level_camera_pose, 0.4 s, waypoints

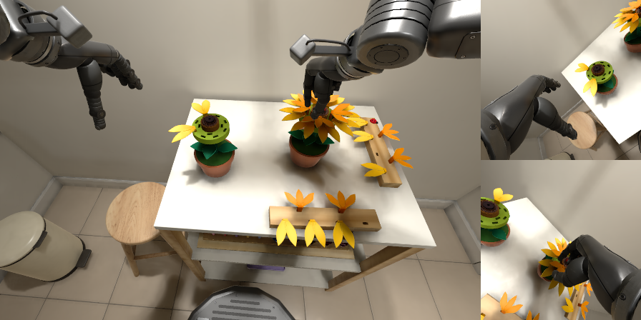R 151 311 381, 1 100 -1, -16 1 99, 13, tips 15 27 125, 15 66 126, 7 44 74, -10 40 66, -21 40 59. L -226 263 340, 1 100 0, -25 0 -97, 96, tips 15 12 123, 21 -106 124, 4 -106 125, -13 -107 122, -28 -104 102. Base. Head 5 49. Camera 1359, 0 79 61, 100 0 0
R538578345501600499484501599013t500500500i500500500m500500500r500500500l500500500 L443566335501600500475500403096t500500500i500500500m500500500r500500500l500500500 B500500500 E500500

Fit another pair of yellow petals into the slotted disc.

R575586343509600499494501600013i499501500m500500499l500500499 L444566335
